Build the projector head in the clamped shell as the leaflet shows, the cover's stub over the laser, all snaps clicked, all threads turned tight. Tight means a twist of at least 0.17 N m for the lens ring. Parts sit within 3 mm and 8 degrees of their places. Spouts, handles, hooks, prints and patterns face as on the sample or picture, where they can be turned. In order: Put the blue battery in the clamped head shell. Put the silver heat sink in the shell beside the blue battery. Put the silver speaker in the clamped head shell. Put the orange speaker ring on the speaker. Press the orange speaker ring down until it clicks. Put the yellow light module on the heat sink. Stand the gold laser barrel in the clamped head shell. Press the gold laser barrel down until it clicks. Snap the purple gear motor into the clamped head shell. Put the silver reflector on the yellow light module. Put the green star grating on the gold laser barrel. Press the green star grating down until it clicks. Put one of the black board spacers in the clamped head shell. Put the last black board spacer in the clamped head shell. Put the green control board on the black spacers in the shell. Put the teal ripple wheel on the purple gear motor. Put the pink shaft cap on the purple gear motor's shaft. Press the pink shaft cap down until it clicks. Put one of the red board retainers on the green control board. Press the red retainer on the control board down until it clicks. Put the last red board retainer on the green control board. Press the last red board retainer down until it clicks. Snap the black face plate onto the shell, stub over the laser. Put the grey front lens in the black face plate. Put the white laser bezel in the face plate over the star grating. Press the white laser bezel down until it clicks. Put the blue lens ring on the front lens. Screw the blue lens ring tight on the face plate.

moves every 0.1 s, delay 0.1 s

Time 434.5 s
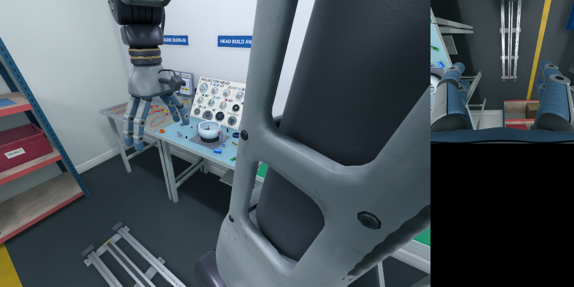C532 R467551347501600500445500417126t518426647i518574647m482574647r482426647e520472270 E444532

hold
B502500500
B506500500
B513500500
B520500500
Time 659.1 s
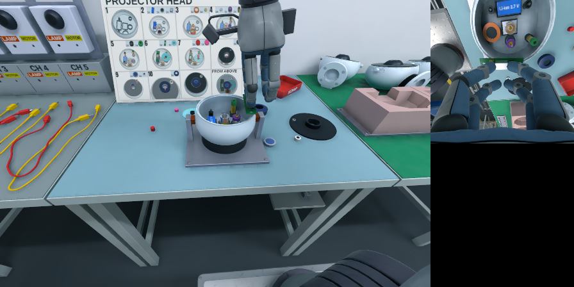C543 R522541337517599500501500600018t518482647i518516646m482510644r482491644e551466251 E496543

R469507508500495501500
R478511506500497501500
R484515504
R490518501
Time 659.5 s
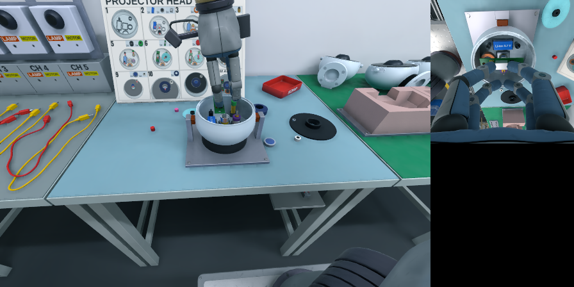C543 R507545341516599501493500600018t518482647i518516646m482510644r482491644e545466261 E496543

R495518500
R498512500
R499505500
hold
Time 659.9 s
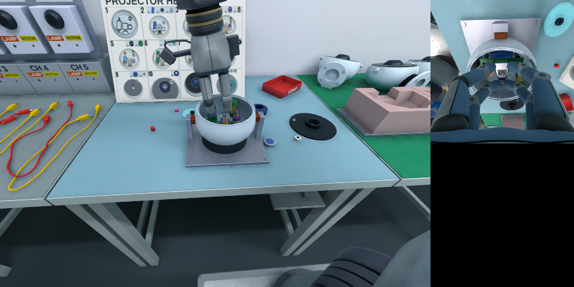C543 R505551341516599501493500600018t518482647i518516646m482510644r482491644e544466262 E496543

hold
R500500500
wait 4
R500501500
R500503500500499500500
R500504500
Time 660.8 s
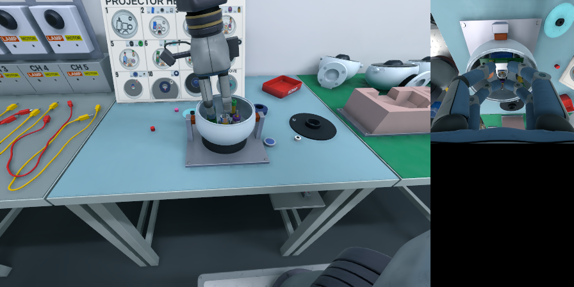C543 R505551341516599501493500600018t518482647i518516646m482510644r482491644e544466262 E496543

R500505500
R500505500
R500505500
hold
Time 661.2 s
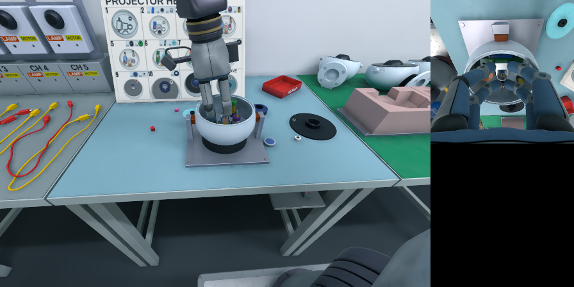C543 R505554341516599501492500600018t518482647i518516646m482510644r482491644e544466263 E496543

hold
hold
Rt500504499i500496499
Rt500501500i500499500
Rt500499500i500501500m500501500r500499500
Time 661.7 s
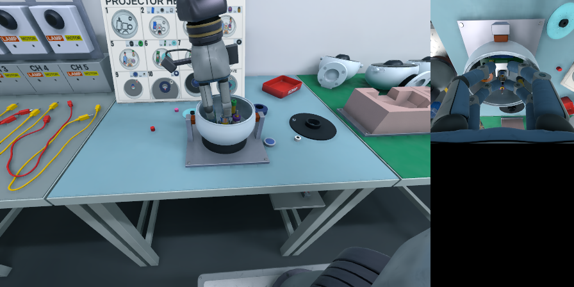C543 R505554341516599501492500600018t518482647i518517647m482510644r482491644e544466263 E496543

hold
Rt500499500i500501500m500502500r500498500
Rt500499500m500502500r500498500
Rt500498500i500502500m500502500r500498500
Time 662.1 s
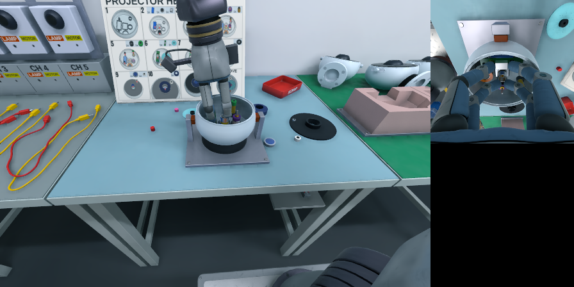C543 R505554341516599501492500600021t518481647i518518647m482511644r482490644e544466263 E496543

Rm500502500r500498500
R500496500m500505501r500495501
R500492500t500501500m500506502r500494502
R500487500m500506502r500494502
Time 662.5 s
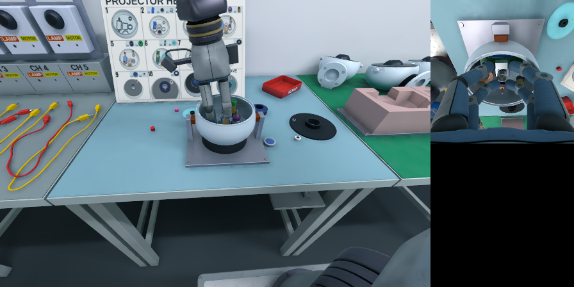C543 R505554341516599501492500600025t518479647i518520647m482513644r482487644e544466262 E496543

R500483500r500495502
R500482500r500497501
R500484500
R500490500m500501500
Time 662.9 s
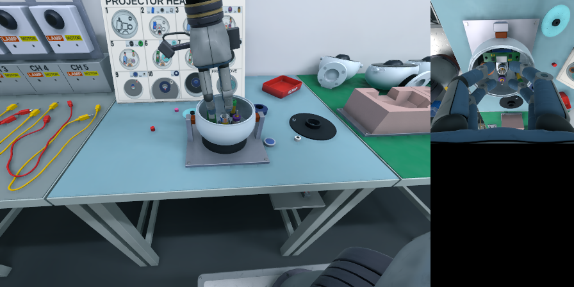C543 R504547341516599501492500600024t518480647i518520647m482519646r482481647e545466261 E496543

R500495500
hold
hold
hold
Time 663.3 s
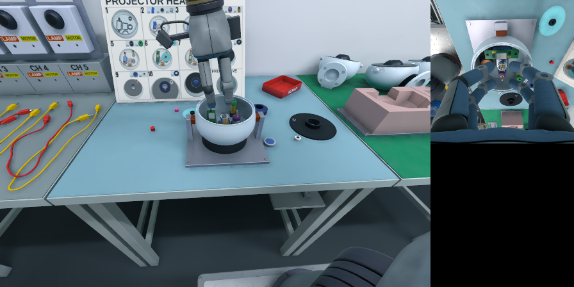C543 R505544341516599501492500600024t518480647i518520647m482520646r482481647e545466261 E496543

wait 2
Rt500497501i500503501m500503501r500497501
Rt500484504i500516504m500516504r500484504
Rt500466504i500535504m500535504r500465504
Rt500457500i500546500m500546500r500454500
Rt500464496i500540496m500540496r500460496
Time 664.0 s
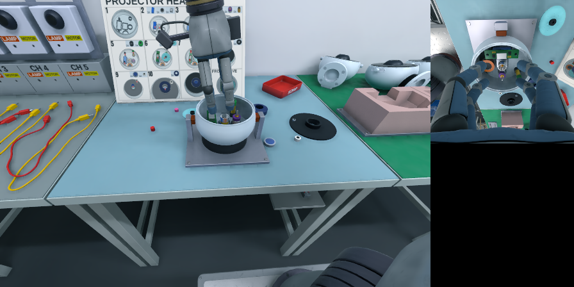C543 R505544341516599501492500600070t518457651i518542652m482542651r482458651e545466261 E496543

Rt500478496i500524495
Rt500488497
hold
hold
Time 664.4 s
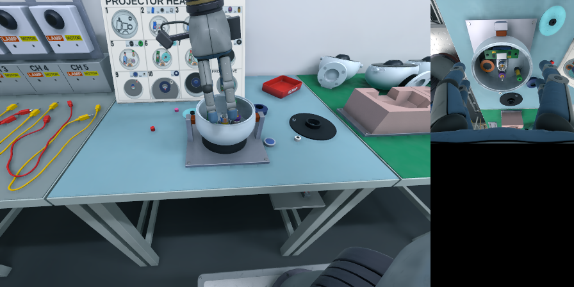C543 R505544341516599501492500600126t518426647i518573647m482573647r482427647e545466261 E496543

Rt500501500
R499500502500499500500t500508500i500497500m500496500r500503500
R497499506500496500500t500511500i500493500m500493500r500507500
R494498513500492501500t500512500i500490500m500490500r500510500
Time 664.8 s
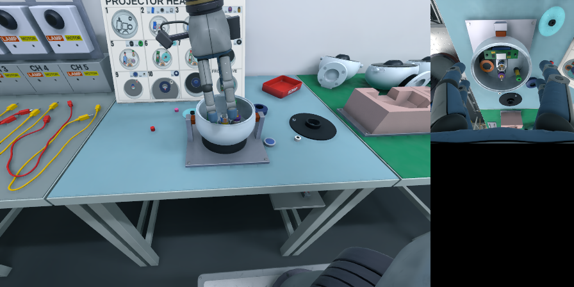C543 R504544342516599501490500599122t518432647i518570647m482570647r482430647e545466262 E496543

R490496521500487501500t500509500i500490500m500490500r500510500
R486494530499481502500t500507500i500490500m500489500r500510500
R483494538499476502500t500505500i500490500m500489500r500510500
R481495542499472502500t500504500i500490500m500489500r500510500
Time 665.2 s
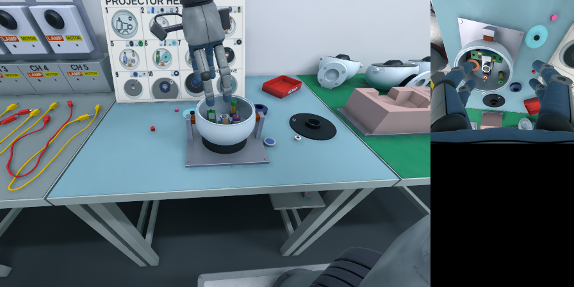C543 R498542354513599504463501593099t518443647i518558647m482557647r482442647e539467271 E496543

R478497543499468503500t500505500i500490500m500489500r500511500
R479505540498466503500t500506499i500490499m500488497r500511499
R481515536498464503500t500507500i500490496m500488493r500511495
R484527528498463503500t500508500i500489492m500488489r500511491
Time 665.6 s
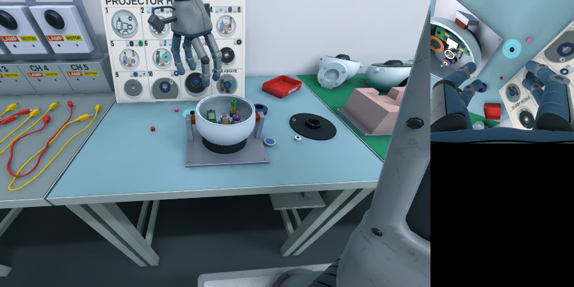C543 R490543370507600505428502569083t518448646i518547647m482544645r482454647e533471282 E496543

R487537518498464502500t500508498i500489488m500490487r500510487
R491542510498468501500t500508494i500490487m500491490r500510488
R494540505498473501500t500508491i500496493m500497494r500504493
R496532501498479501500t500509488i500497495m500497498r500504496
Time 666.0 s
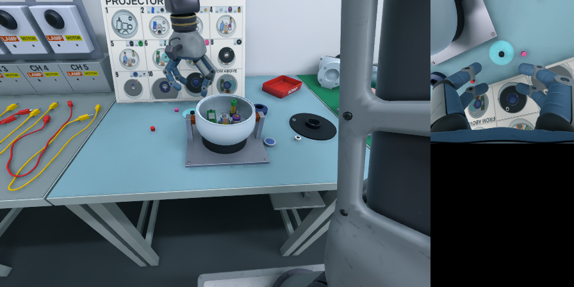C543 R485559377502600503403501525058t518459643i518533633m482531631r482468633e529475292 E496543

R498523500499485501500t500510490i500497499
R499514500499491500500t500508497i500498499m500497500r500501499
R500507500500496500500t500498504i500497499m500497499r500502499
R500502500t500497501i500499499m500500501r500501500
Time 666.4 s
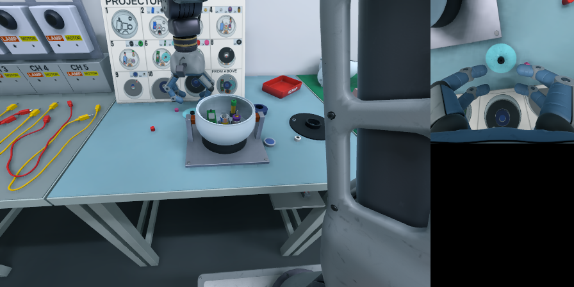C543 R484568377501600501400501505044t518470633i518530631m482528630r482470630e527477296 E496543

R500500500500500500500t500501496i500499500m500501500
Rt500504495
Rt500502498i500497499m500498499r500502499
Rt500500499i500499500m500501500r500500501
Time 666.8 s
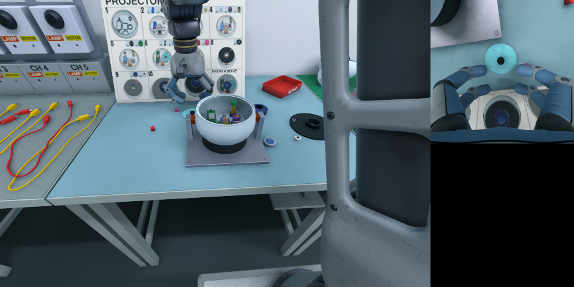C543 R484568377501600501400501505042t518469631i518528630m482528630r482472630e527477296 E496543

Rt500502499m500499500r500500501
Rt500502499i500501500m500501500
Ri500501500
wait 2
R500503499t500504500i500497500m500497500r500504499
R500507499t500507500i500493500m500493500r500507499
R500512499t500510500i500490500m500490500
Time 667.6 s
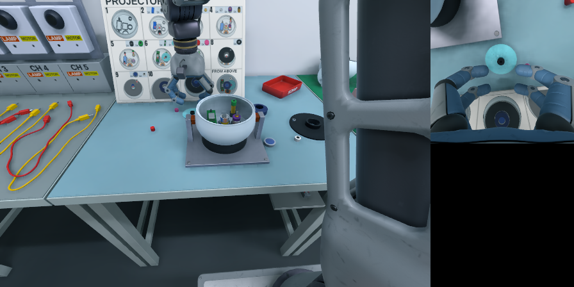C543 R484569377501600501400501505038t518473631i518527630m482528630r482473631e527477296 E496543

R500516499t500505500i500495500m500495500r500505500
R500516500t500501500i500495500m500495500r500505500
R500513500t500499500r500505500
R500508500t500501500
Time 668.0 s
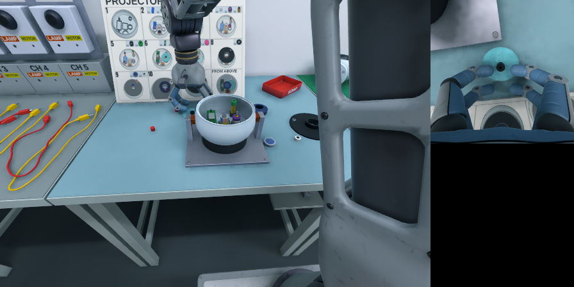C543 R484575377501600501400501505024t518479631i518520630m482520630r482479630e526478297 E496543

R499504500t500501500i500500501m500500501r500500501
Rt500503499i500494498m500494498r500505498
Rt500501500i500499500m500499500r500501500
Ri500498499m500498499r500503499
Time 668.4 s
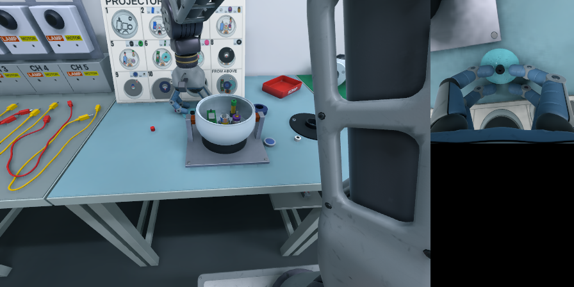C543 R484577377501600501400501505018t518481630i518516630m482516630r482484630e526478298 E496543

Rt500501501i500502501m500502501r500498501
Ri500499501m500499501r500501501
R500500500500499500500t500505500i500496501m500496501r500504501
Rt500505500
Rt500505500i500495500m500495500r500505500
Rt500499500i500499500m500499500r500501500
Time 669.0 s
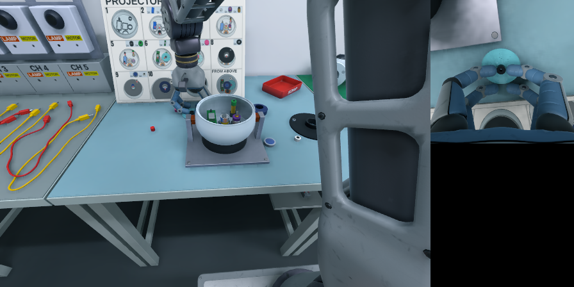C543 R484577376501600501400501504012t518486631i518513631m482513631r482487631e526478298 E496543

Rt500500499i500498499m500498499r500502499
hold
Rt500502499i500497499m500498499r500502499
hold
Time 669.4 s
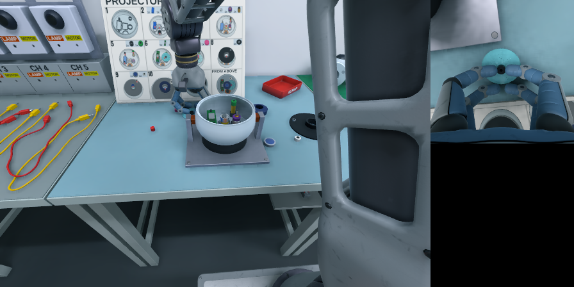C543 R484577376501600501400501504011t518485630i518513630m482511630r482489630e526478298 E496543

R501499500
R501494500
R500488500
R501482499
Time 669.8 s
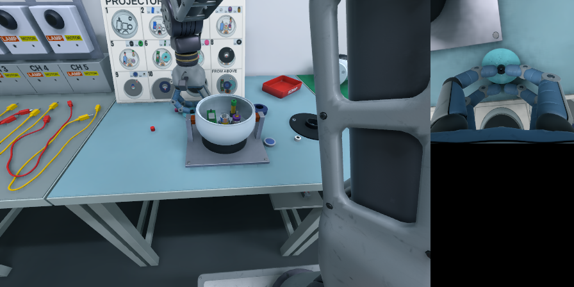C543 R484574377501600501400501504011t518485630i518512631m482510630r482490630e526477297 E496543

R503479497500499500500
R503479495500492500500
R503479494500485500500
R504472492500478500500
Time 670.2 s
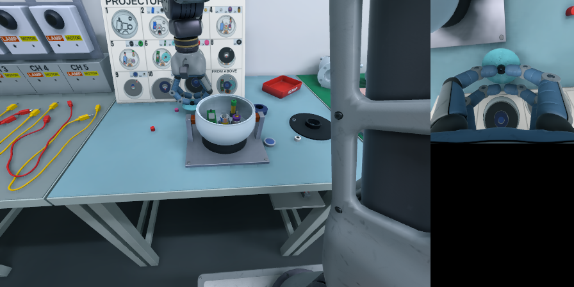C543 R485565375500600501400500492011t518486630i518512631m482510630r482490630e528475293 E496543

R507464488500472500500
R511460482500466500500
R515460477499462500500
R521468470499460499500
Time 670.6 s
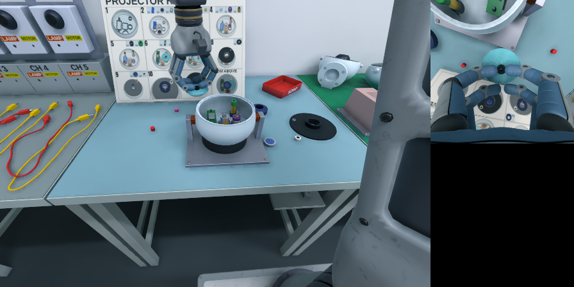C543 R489551369499600502412500452011t518486630i518512631m482510630r482490630e532472286 E496543

R526480464500459499500
R530493462500461500500
R530503463499464500500
R525508470499469499500
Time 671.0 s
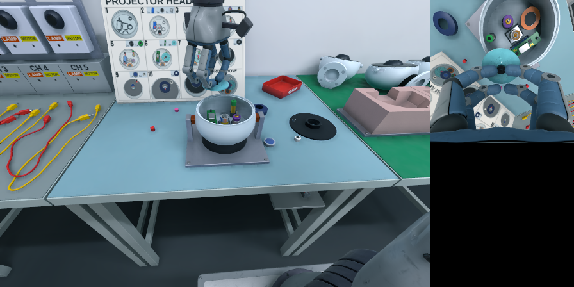C543 R502544352499600500459500409011t518486630i518512631m482510630r482490630e544466266 E496543

R518508477500475499500
R514508483500484500500
R512509487500492500500
R510512491500497500500
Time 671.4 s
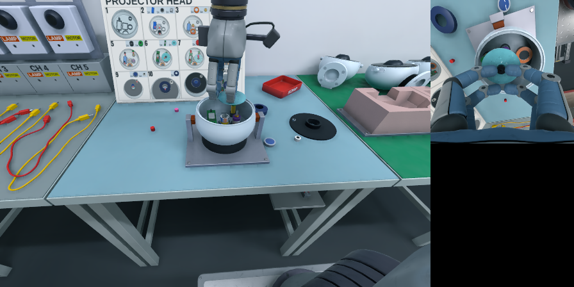C543 R508547344498600500484500401011t518486630i518512631m482510630r482490630e547466259 E496543

R508514494
R504510497
R501505499
hold
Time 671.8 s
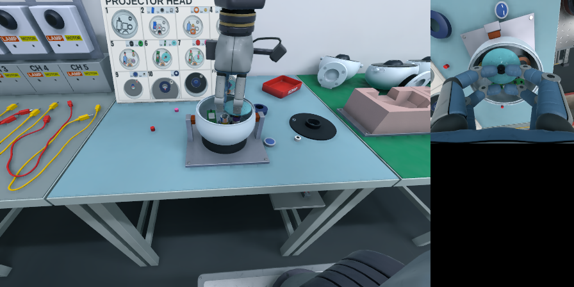C543 R511552342498600500485500401011t518486630i518512631m482510630r482490630e548466256 E496543

hold
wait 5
R500501500
R501503500
R501504500
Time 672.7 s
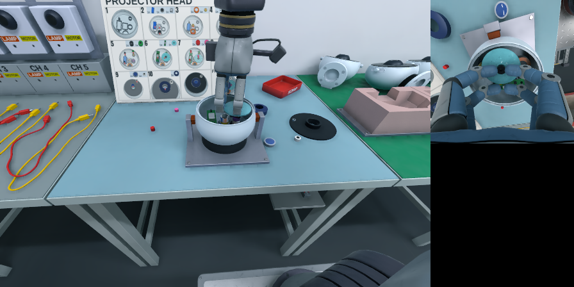C543 R511552342499600500485500401011t518486630i518512631m482510630r482490630e548466257 E496543

R500505500
R500505500
R500506500
R500507500
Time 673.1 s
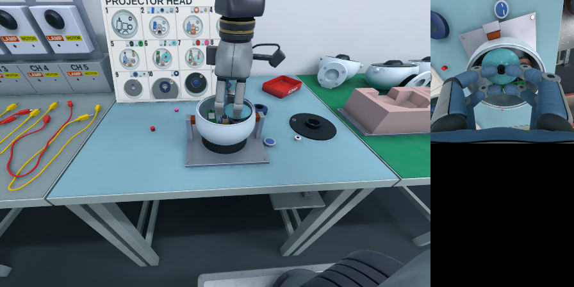C543 R511554342499600500485500401010t518486630i518512630m482510630r482490630e548466257 E496543

R500507500
R500505500
R500500500
hold
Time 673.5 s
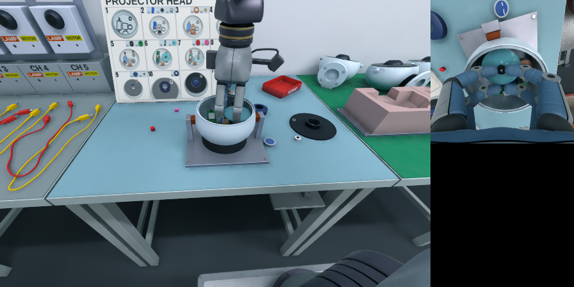C543 R511556342499600500485500401010t518486630i518512631m482510630r482490630e548466258 E496543

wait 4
Rt500502500i500497498m500499500r500501500
hold
R500501500
R500504500
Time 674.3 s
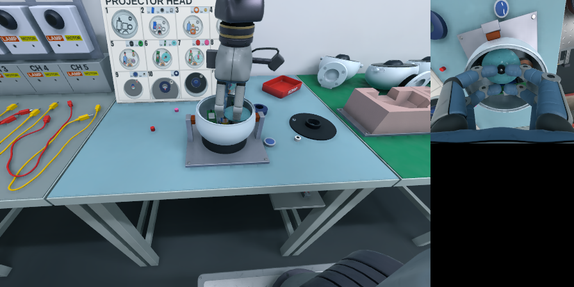C543 R511556342499600500485500401010t518486631i518512630m482509630r482491630e548466257 E496543

R500506500
R500507500
R500507500
R500508500
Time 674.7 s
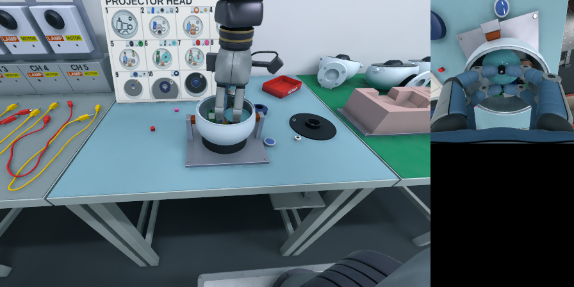C543 R511557342499600500485500401010t518486630i518512629m482509630r482491630e548466258 E496543

R500510499499499500500
R500512499
R500514500
R500516500
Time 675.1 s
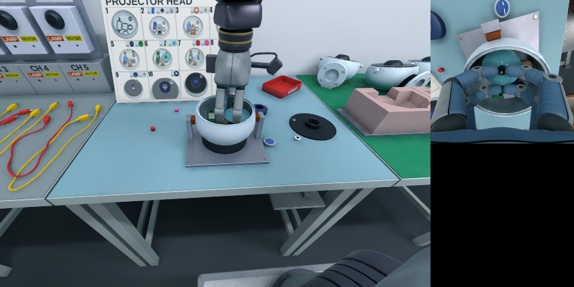C543 R511558342500600501486501401010t518487628i518513628m482509630r482491630e548466258 E496543

R500518499499500501500
R500500500499500500500
R500500500
hold
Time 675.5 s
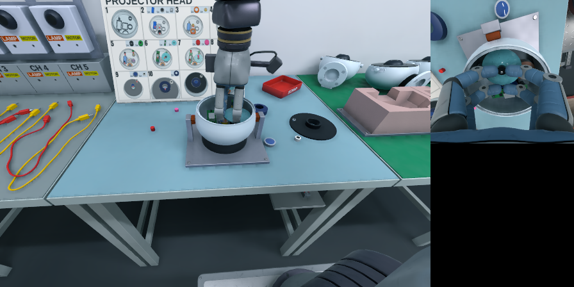C543 R511557342501600501485501401010t518486630i518513629m482509630r482491630e548466258 E496543

hold
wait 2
R500500500500500500500
hold
hold
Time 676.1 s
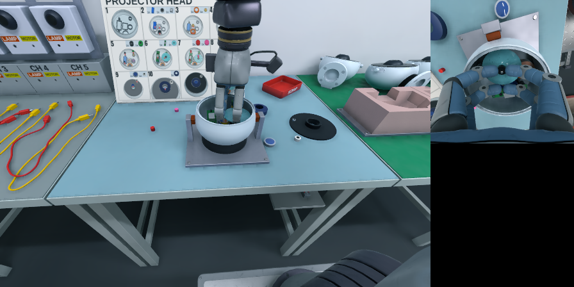C543 R511557342501600501485501401010t518487630i518513630m482509630r482491630e548466258 E496543

hold
R500500500
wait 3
R500502500t500501499
R500503499499499502500t500501500i500498500
R500503499t500500501i500500501
Rt500499501i500501501m500501500r500499500
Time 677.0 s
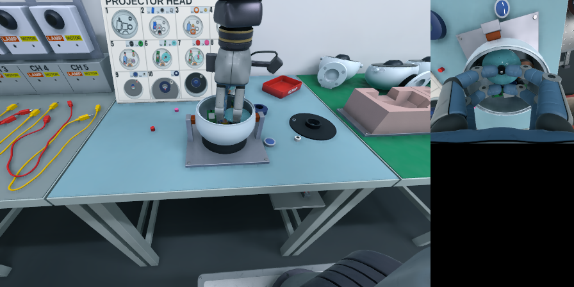C543 R511557342499600500486500401010t518486630i518512630m482509630r482491630e548466258 E496543

Ri500502500
Rt500498500m500502500r500498500
R500503500t500497501i500503501m500503500r500497500
R500502500t500495501i500504501m500503500r500497500
R500498500t500495502i500505501
R500492500t500495502
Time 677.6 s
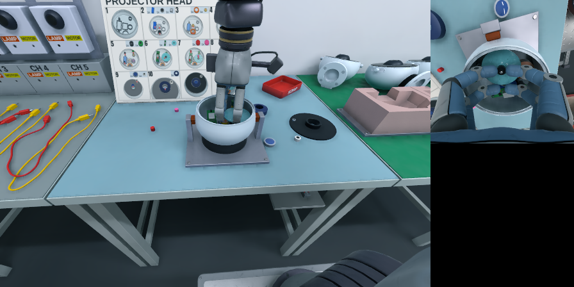C543 R511557342499600500486500401014t518485629i518515629m482512630r482488630e548466258 E496543

R500486501500500500500t500496502i500502501
R500483501t500500501i500499500m500502500r500498500
R500488500t500503499m500503500r500497500
R500495500t500503499
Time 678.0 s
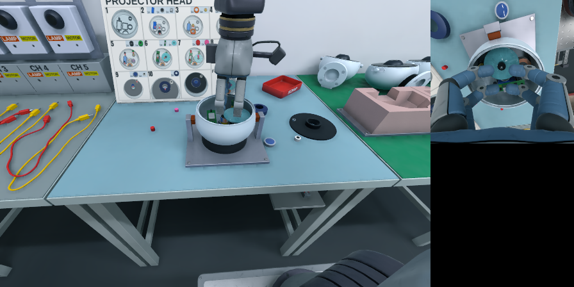C543 R511552342499600500486500401021t518480631i518518630m482513630r482487630e548466257 E496543

Ri500499500
Rt500501500m500501501
hold
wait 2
R497497503500503500500t500496500i500504501m500504500r500496501
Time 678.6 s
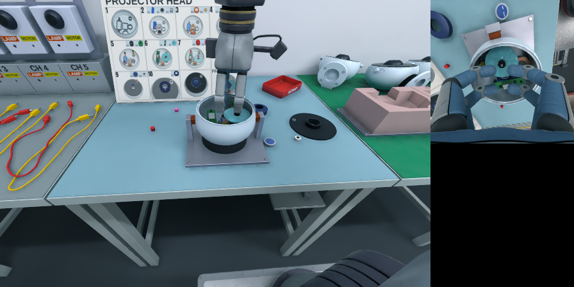C543 R511551342499600500486500401016t518484631i518516630m482516631r482484630e548466257 E496543

R493495507500506500500t500493500i500507501m500507500r500493501
R485492514500511500500t500490500i500510500m500510500r500490500
R477491520500516500500t500492500i500509500m500509500r500491500
R471494526500520501500
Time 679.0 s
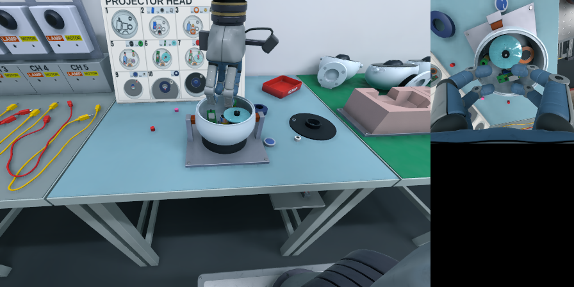C543 R505548348499600500470500405034t518474631i518525631m482525631r482475631e545466263 E496543

R468497530500522501500
R470503528500523501500t500499500
R474508525500525501500
R473515526500528501500
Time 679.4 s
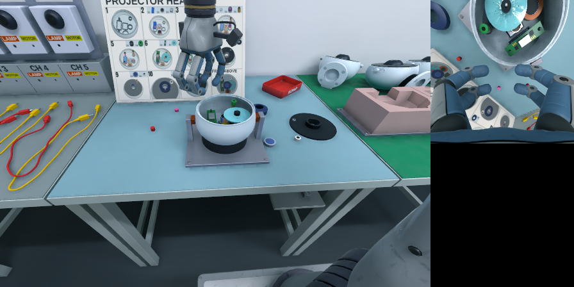C543 R493548358499600500443499418039t518472631i518528631m482528631r482472631e539468273 E496543

R470522530501530501500
R468526531501530500500
R469527529501529500500
R472526527501526501500
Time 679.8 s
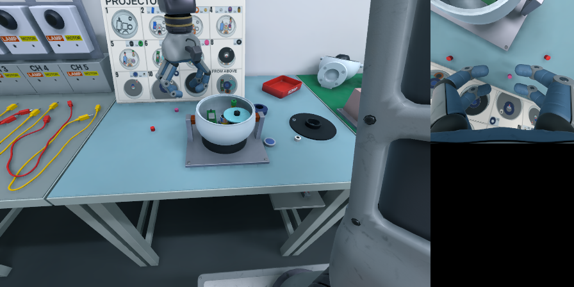C543 R480558371499600501413500450040t518472631i518528631m482528631r482472631e530473288 E496543

R475523524501523501500
R481518518500518501500
R487512512500513501500
R493506506501507500500
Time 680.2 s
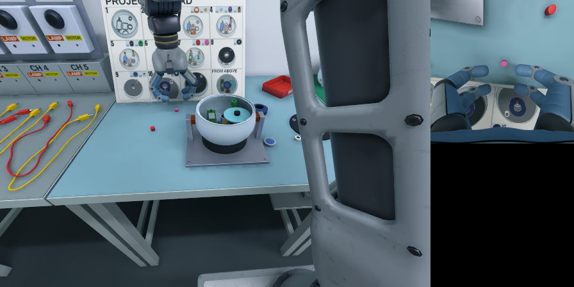C543 R471567380499600502402500479040t518472631i518528631m482528631r482472631e521480300 E496543

R497502503
hold
hold
hold
hold
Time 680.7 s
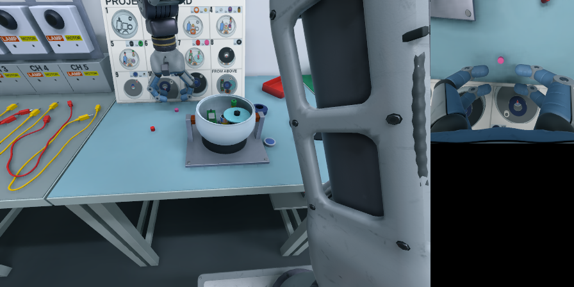C543 R469568381499600503401500483040t518472631i518528631m482528631r482472631e519481301 E496543

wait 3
R500504499t500505500i500496500m500496500r500504500
R500508499t500508500i500493500m500493500r500507500
R500513499t500505500i500490500m500490500r500510500
R500516499t500502500i500495500m500495500r500505500
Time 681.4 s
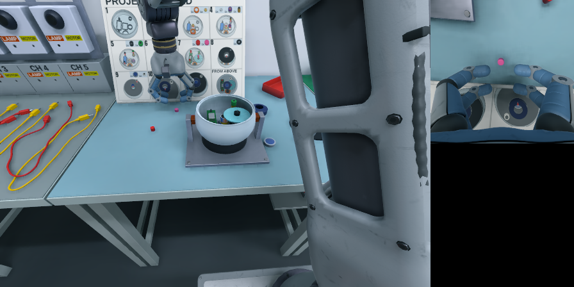C543 R469570381499600503401500483033t518476631i518525631m482525631r482475631e519482302 E496543

R500516499t500501500i500495500m500495500r500505500
R500514500
R500509500t500503500
R500504500t500504500
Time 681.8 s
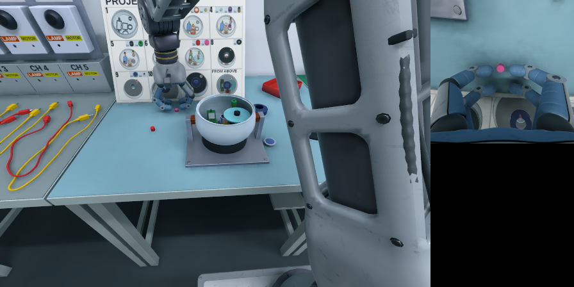C543 R469576381499600503401500483023t518479631i518518631m482518631r482482631e518482303 E496543

Rt500501500i500497499m500497499r500503499
Rt500504498i500492496m500491496r500508496
Rt500499500i500499500m500499500r500500499
Rt500501500i500502501m500502501r500498501
